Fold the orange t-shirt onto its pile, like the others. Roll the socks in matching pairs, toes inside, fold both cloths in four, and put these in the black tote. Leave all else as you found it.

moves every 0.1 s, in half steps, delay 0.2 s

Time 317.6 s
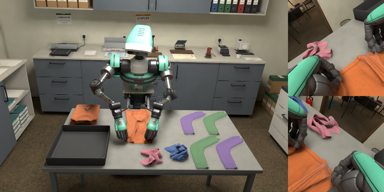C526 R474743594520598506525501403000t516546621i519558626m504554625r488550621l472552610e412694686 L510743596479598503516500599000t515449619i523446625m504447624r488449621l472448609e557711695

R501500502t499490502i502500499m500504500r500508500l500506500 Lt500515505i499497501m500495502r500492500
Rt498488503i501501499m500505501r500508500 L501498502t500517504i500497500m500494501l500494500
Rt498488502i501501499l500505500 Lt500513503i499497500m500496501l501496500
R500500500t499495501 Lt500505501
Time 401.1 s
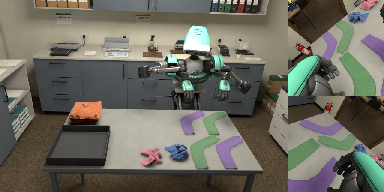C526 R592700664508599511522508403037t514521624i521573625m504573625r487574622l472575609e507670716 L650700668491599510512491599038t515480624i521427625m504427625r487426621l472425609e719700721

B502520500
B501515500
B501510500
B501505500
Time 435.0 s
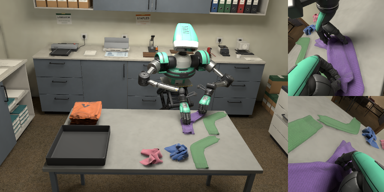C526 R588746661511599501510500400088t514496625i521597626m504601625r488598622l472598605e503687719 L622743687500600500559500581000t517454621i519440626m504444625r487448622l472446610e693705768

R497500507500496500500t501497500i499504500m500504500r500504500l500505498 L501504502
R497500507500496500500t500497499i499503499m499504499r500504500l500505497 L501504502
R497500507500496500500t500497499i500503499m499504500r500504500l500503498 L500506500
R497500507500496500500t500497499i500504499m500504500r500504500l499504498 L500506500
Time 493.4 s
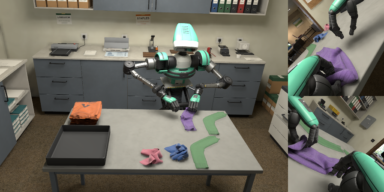C526 R567737682532593480577462449020t515529624i521565625m504565625r488565621l472568610e470676753 L603747698489597479545523586003t517456619i521439624m504437623r487438622l472435610e693712773

L498498497498500501500t501487495i499513496m500505499r500503500l500503500
L497496495507500496500m500506499r500503500l500503500
L495494491518500491500i499514496r500503500e485478464
L496494490525500487500l500502500e479472454
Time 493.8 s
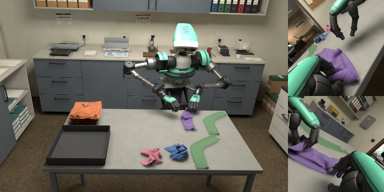C526 R567737682532593479577462449020t515529624i521565625m504565625r488565621l472568610e470676753 L603746698489597479545524586002t517456620i520439625m504439624r487441622l472440610e692713773

L496494493525500487500t500487495r500502500l500502500e476476456
L496498498516500492500t500488496i500513496r500502500
L499498498t500490496i500511496l500502500
L502498499502500499500t500492497i500511497r500502500
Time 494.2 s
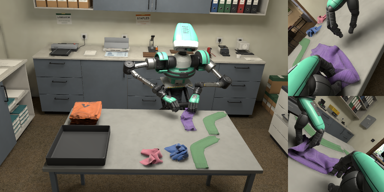C526 R567737682532593480577462449020t515529624i521565625m504565625r488565621l472568610e470676753 L602745697497600495546506589002t517457621i520440625m504441624r487444622l472442610e688708765

Lt499494498i500509497m500503499
L500500500t499496499i500508498
Lt499497500i500507498m500502500
Lt499498500l500501500
Lt499499500i500505499r500501500
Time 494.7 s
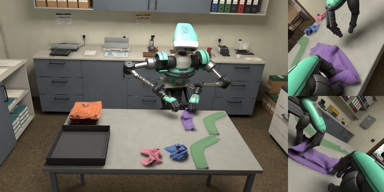C526 R567737682532593480577462449020t515529624i521565625m504565625r488565621l472568610e470676753 L602745696498600497546504589003t516460623i521442625m504441625r487446622l472444610e687708763

Lt499499500i500504499l500502500
Lt499500500r500502500
Lt499500500i500503499
Lt499500500
L500498500502500499500
L499498498509500495500t499500500i500501500r500498500l500498500
L497498495518500491500t500501500i500499500r500495500l500496500
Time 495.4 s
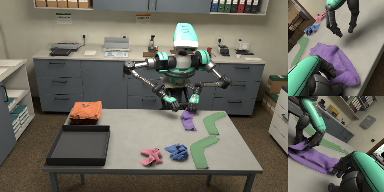C526 R567737682532593480577462449020t515529624i521565625m504565625r488565621l472568610e470676753 L602745697498600497546504589005t516462624i521443625m504442625r487448622l472446610e687708764

L494498494522500489500t500502500m500500501r500494500l500495500
L496496493523500488500l501495500
L497498495523500488500
L496496493523500488500l500499500
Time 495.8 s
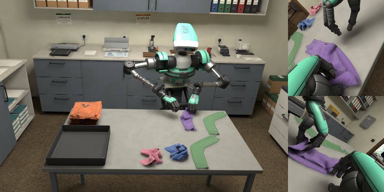C526 R567737682532593480577462449020t515529624i521565625m504565625r488565621l472568610e470676753 L602745696506599512545487588007t515465624i521442625m504442626r487442622l472441610e682705757

L496498493525500487500t500499500
L496498493525500487500
L499498494525500487500
L497498495525500487500
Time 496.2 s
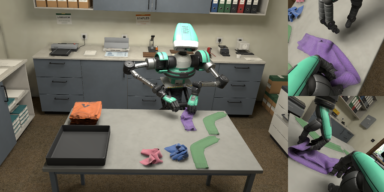C526 R567737682532593479577462449020t515529624i521565625m504565625r488565621l472568610e470676753 L602745695514595528543469585008t515465624i521442625m504442626r487442622l472440610e676702752

L496498493525502487500
L496500493523502488500
L497500495523500488500
L498500497520500487500
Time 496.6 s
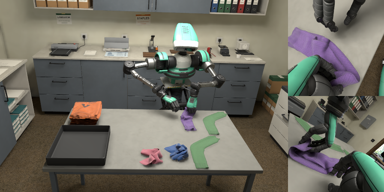C526 R567737682532593479577462449020t515529624i521565625m504565625r488565621l472568610e470676753 L601744694524585547539448576007t515464624i521442625m504442626r487442622l472440610e664697745

L498500497512500493500
hold
hold
hold
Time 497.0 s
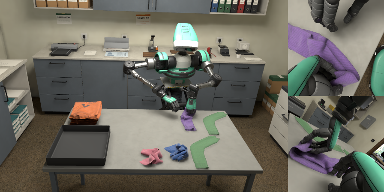C526 R567737682532593480577462449020t515529624i521565625m504565625r488565621l472568610e470676753 L601744694528579555536438570007t515464624i521442625m504442626r487442622l472440610e657695743

hold
L498498497498500501500t500501500m500499499r500499500l500499500
L497498495t500502500i500499500m500498499r500498500l500498500
L496500493497500502500
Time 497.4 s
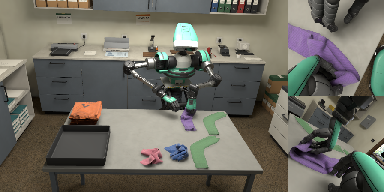C526 R567737682532593480577462449020t515529624i521565625m504565625r488565621l472568610e470676753 L601744694528579555536439570007t515464624i521442625m504442626r487442622l472440610e657695743

L498500492i500498500
L498500492498500501500
L495500491497500502500t500501500m500499500r501499500l500499500
L496500493492500502500i500499500
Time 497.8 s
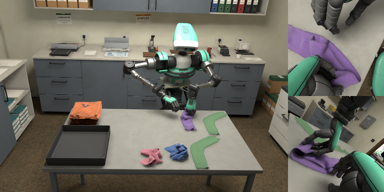C526 R567737682532593480577462449020t515529624i521565625m504565625r488565621l472568610e470676753 L600744692527580553537440571011t515466624i521440625m504440625r487440622l472438610e657695743

L497498495487500506500t500502500i500499500m500498500r500498500l500498500
L499498494485500507500t500501500i500499500
L497498495486500508500t500501500i500499500
L496500493488500507500i500499500
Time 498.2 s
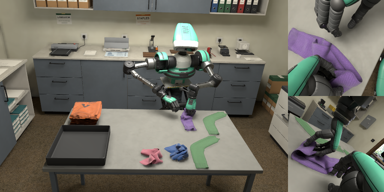C526 R567737682532593480577462449020t515529624i521565625m504565625r488565621l472568610e470676753 L599744690525584548539446575014t515468624i521439625m504439625r488438622l472436610e658696743

L496500493487500506500t500501500i500498500m500499500r500499500l500499500
L497500495484500508500t500501500
L499498498478500511500t500502500i500498500m500498500r500498500l500498500e537508515
L500498500477500512500
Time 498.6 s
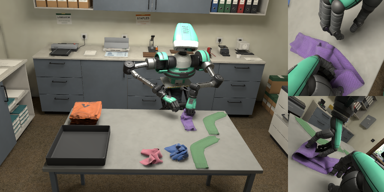C526 R567737682532593480577462449020t515529624i521565625m504565625r488565621l472568610e470676753 L598744689520590539541456580016t515468624i521438625m504438625r487437622l472435610e662697744

L501498497478500511500t500502500i500498500m500498500r500498500l500498499
L498500497481500511500i500499500
L498500497483500510500
L499500498488500507500
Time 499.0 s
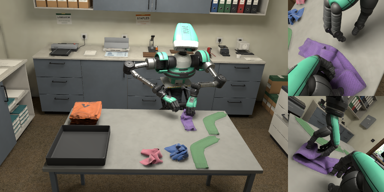C526 R567737682532593480577462449020t515529624i521565625m504565625r488565621l472568610e470676753 L598744687512596524544473586020t515471624i521435625m504436625r487435622l472433609e669700748

hold
hold
hold
L499500498494500501500t500503500i500497500m501497500r500497499l501497500
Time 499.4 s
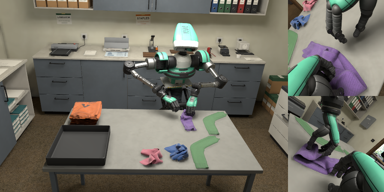C526 R567737682532593479577462449020t515529624i521565625m504565625r488565621l472568610e470676753 L597744687508598517545481587021t515471624i521435625m503435625r487435622l472433609e673702750

L499498498489498505500
L499498498488498507500t500505500i500495500m500495500r500495500l500495500
L498496497490500506500t500502500i500498500m500498500r500498500l500498500
L498498497490500504500t500505500i500494500m500494500r500494500l500494500
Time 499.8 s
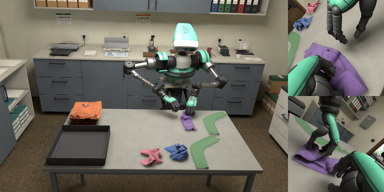C526 R567737682532593480577462449020t515529624i521565625m504565625r488565621l472568610e470676753 L597744686506599512545487588026t515474624i521433625m504433625r487432621l473430609e674702751

L498498497490500504500
L500498500485500507500
L502494503478500511500i500499500
L503492505475500513500
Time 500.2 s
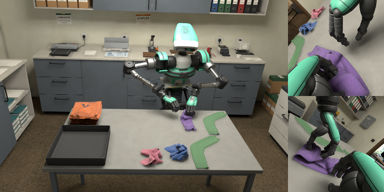C526 R567737682532593480577462449020t515529624i521565625m504565625r488565621l472568610e470676753 L597744685503600504545495589037t515479624i521427625m504427625r487426621l473424609e676704753

L503494505475500513500t501501500
L503494505475500513500
L503494505475500513500t500501500i500499500
L503494505475500513500
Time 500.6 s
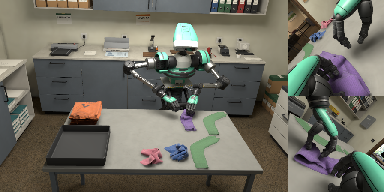C526 R567737682532593480577462449020t515529624i521565625m504565625r488565621l472568610e470676753 L597742685492598484545518588039t515480624i521426625m504426625r487426621l473424609e683709761

L503494505477500512500t500501500m500499500r500499500l500498500
L501494506477500512500t500501500i500499500
L501496506478500511500t500498500i500502500m500501500r500501500l500502500e514518531
L503500505485500509500t500495499m500501500r500506500l500507500
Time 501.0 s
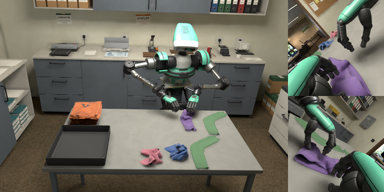C526 R567737682532593480577462449020t515529624i521565625m504565625r488565621l472568610e470676753 L597741686484594469543535583041t515481624i521425625m504426625r487425621l473423609e686712766

L503500505490500506500t500498500r500502500l500503500
L504502507491500505500t500499500r500504500l500504500
L504502507489500505500t501492499i500505499m500502500r500503500
L504502507487500506500t500499500i500502500r500502500
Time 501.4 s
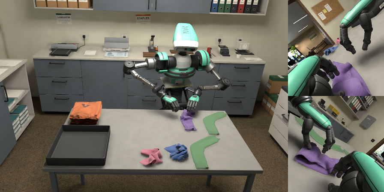C526 R567737682532593480577462449020t515529624i521565625m504565625r488565621l472568610e470676753 L597741687478588458540547578037t515478624i521427625m504426625r487428621l473427609e689716773

L504502507490500506500t500497500i500504500m500504500r500503500l500503500
L502502503500500500500t499499501i500503501m500504501
L497502499510500494500t500497500i500504500m500504500r500503500l500503500
L496502498518500491500t500497500i500503500m500505500
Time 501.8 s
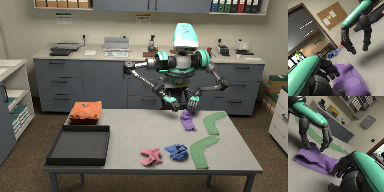C526 R567737682532593479577462449020t515529624i521565625m504565625r488565621l472568610e470676753 L598741688475584452538554575030t515475624i521431625m504429625r487432621l472430609e689719777

L498502497520500490500t500495499i500504499m500502499r500505500l500505500
L500502496522500489500t500499500i500502500m500502500r500501500l500501500
L498502497522500489500t500498500i500502500r500504500l500504500
L498500497523500488500t501491498i500505499m500503500r500503500
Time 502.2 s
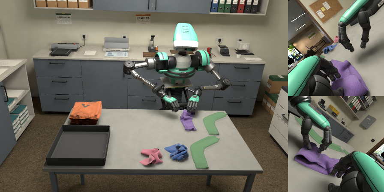C526 R567737682532593479577462449020t515529624i521565625m504565625r488565621l472568610e470676753 L598742688482592465542539582020t515470624i521436625m504434625r487436621l472435609e688714770

L498500497525500487500t500499500i500501500m500503500r500501500l500500501
L497502495525500487500t500497500i500502500m500501500r500503500l500503500
L497502495525500487500t500492498i499505499m500502499r500503500
L498502497523500488500t501485495i499509497m500504498l500504500
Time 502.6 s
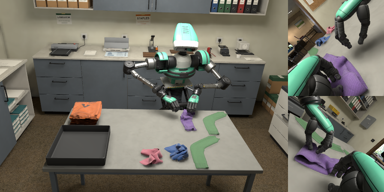C526 R567737682532593479577462449020t515529624i521565625m504565625r488565621l472568610e470676753 L598743687490597480544522587014t516466623i521438625m504437625r487438621l472436609e686710764

L499500498522502489500t501488496i500507498m500504499r500503500l500503500
L499500498522500489500t500496499
L498502497522500489500i500501500e475476471
L498502497523500488500t500500501r500502500l500502500
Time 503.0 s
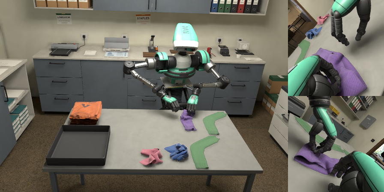C526 R567737682532593479577462449020t515529624i521565625m504565625r488565621l472568610e470676753 L598743687498600497546503589000t516456620i521445623m504440624r487442621l472440609e681706757

L498500497523500488500t500501500i500501500
L498502497523500488500t500503502i500500501m500500501r501500500l501500500
L498502497525500487500t500507502i500497501m500499501r500497500l500496500
L497502495525500487500t499509503i500495501r500495500l500495500
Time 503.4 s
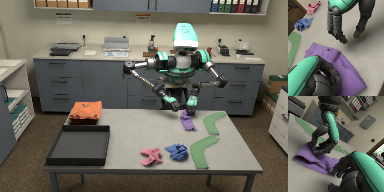C526 R567737682532593480577462449020t515529624i521565625m504565625r488565621l472568610e470676753 L598744687508598517545481587000t516458622i521445624m504441624r487444622l472442609e673700750

L497502495523500488500i500496501m500500501
L499502498522500489500r500498500l500499500
L500502500517500490500t500500501i500501500m500501500r500501500l500501500
L500500500515500491500t501495499r500506500l500505500
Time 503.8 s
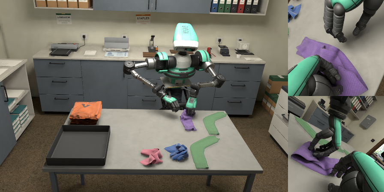C526 R567737682532593480577462449020t515529624i521565625m504565625r488565621l472568610e470676753 L598744687516593532543464583011t515466624i521440625m504440625r487440622l472438609e666698746

L500500500516500492500t501490497i500504499m500502499l500505500
L498502501518502491500l500504500
L499502498520500490500t500493498i500503499
L499502498522500489500t500495499i500503499m500501500e453474484
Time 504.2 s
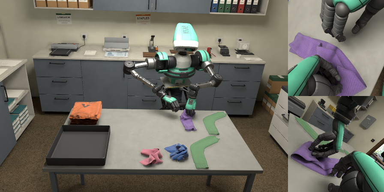C526 R567737682532593479577462449020t515529624i521565625m504565625r488565621l472568610e470676753 L598744687522587544540451577002t516459623i521443625m504442625r487445622l472442609e659695743

L500502500520500487500
L500500500512500493500r500501500l500501500e470478490
Lt500499500i500501500m500501500
Lt500502501r500501500l500501500
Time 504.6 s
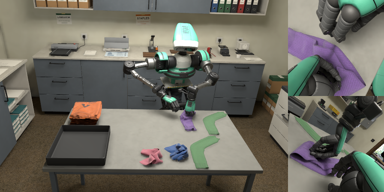C526 R567737682532593479577462449020t515529624i521565625m504565625r488565621l472568610e470676753 L598744688529577556535437569000t516455622i521444624m504443625r487445622l472443609e650691740

L500500500t500503501i500500501r500501500
Lt500503501r500501500l500501500
Lt500503501r500501500
Lr500501500l501501500
L501500502498500501500
L501498502489500505500t500502501i500499500r500499500l500499500e530498503
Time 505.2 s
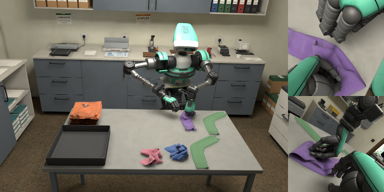C526 R567737682532593480577462449020t515529624i521565625m504565625r488565621l472568610e470676753 L598744688529577557535437569000t515459623i521444625m504444625r487447622l472445609e649689740

L502496503480500510500t500503501r500497500l500497500e554492504
L503494505475500513500t500503501m500499501r500495500l500496500
L503494505473500514500l500496500
L502494503473500514500
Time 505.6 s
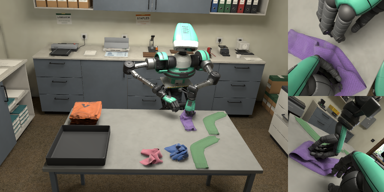C526 R567737682532593480577462449020t515529624i521565625m504565625r488565621l472568610e470676753 L598744688526582550538443573002t515461624i521444625m504444625r487447621l472444609e655689740

L502496503475500513500t500502500i500499500m500499500r500498500l500498500
L502500503485500509500
L500500500t500502500i500498500m500499500r500498500l500498500
L499502498498500501500t500503500i500498500m500498500r500498500l500498500
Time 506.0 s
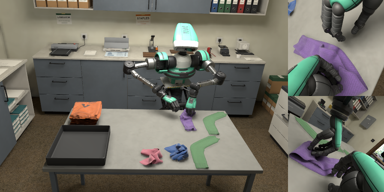C526 R567737682532593480577462449020t515529624i521565625m504565625r488565621l472568610e470676753 L598744688518593533542463582005t515463625i521443625m504443625r487442622l472440609e667691744

L498502497500500500500i500498500
L499500498510500494500t500503500i500497500m500497500r500497500l500497500
L499498498520500490500i500498500r500498500l500498500
L497496499523500488500t500503500i500497500m500497500r500497500l500497500
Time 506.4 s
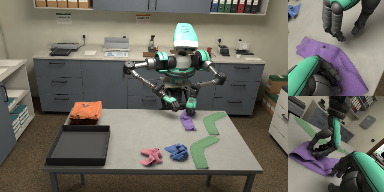C526 R567737682532593480577462449020t515529624i521565625m504565625r488565621l472568610e470676753 L598745687516594531543465583011t515466625i521441625m504440625r487440621l472438609e667691744

L497496499522500489500
L499498498518500491500t500503500i500497500m500497500r500497500l500497500
L501498497516500492500
L500496500515500491500t500504500i500496500m500496500r500497500l500497500e463482490
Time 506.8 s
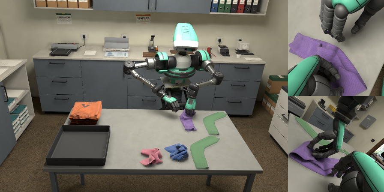C526 R567737682532593480577462449020t515529624i521565625m504565625r488565621l472568610e470676753 L598744688523587544540450577016t515469625i521438625m504438625r487437621l472435609e660689741

L500496500514500492500t500502500i500498500m500498500
L500496500512500493500t500504500i500496500m500496500r500496500l500496500
L500496500510500494500t500502500i500498500m500498500r500498500l500498500
L500496500509500495500t501504500i500496500m500496500r500496500l500496500
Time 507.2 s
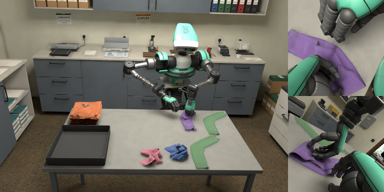C526 R567737682532593479577462449020t515529624i521565625m504565625r488565621l472568610e470676753 L598743688528579554536439570023t515472625i521434625m504434625r487434622l472432609e652686740

L501496502508500498500t501502500i500498500m500499500r500498500l500498500
L503498505497500502500t500504500i500496500m500496500r500496500l500496500
L504498507485500507500t500502500i500498500m500498500r500498500l500498500
L506498510482500509500t500505500i500495500m500495500r500495500l500495500e559500508
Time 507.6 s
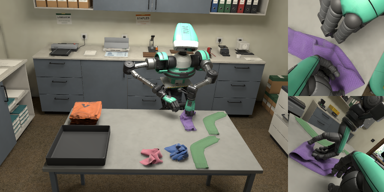C526 R567737682532593480577462449020t515529624i521565625m504565625r488565621l472568610e470676753 L598742688530574560534433566030t515476625i521430625m504430625r487430622l472428609e647685739

L505496511483500510500t500502500i500498500m500498500r500499500l500498500
L504496510485500509500t500505500i500495500m500495500r500495500l500495500
L504500510485500507500t500502500i500499500m500499500r500499500l500499500
L505500509485500507500t500506500i500495500m500495500r500494500l500495500
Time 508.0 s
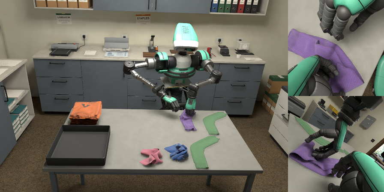C526 R567737682532593479577462449020t515529624i521565625m504565625r488565621l472568610e470676753 L599742690525583549538445574038t515480625i521426625m504426625r487426622l472424609e660686741

L505498509488500507500t500502500i500499500m500499500r500498500l500499500
L505498509488500507500t500506500i500494500m500494500r500494500l500495500
L505498509490500506500t500502500i500498500m500498500r500499500l500499500
L505500509491500505500t500507500i500493500m500493500r500494500l500494500
